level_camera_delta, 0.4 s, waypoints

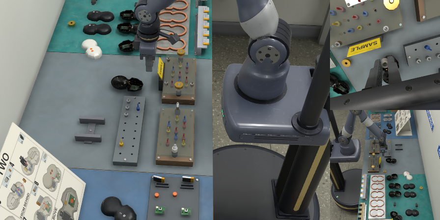R -47 992 1098, -1 100 1, -7 1 -100, 14. Base. Camera 1902, 0 74 67, 100 0 0

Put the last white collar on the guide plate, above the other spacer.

R571500393499500500486 B500500500
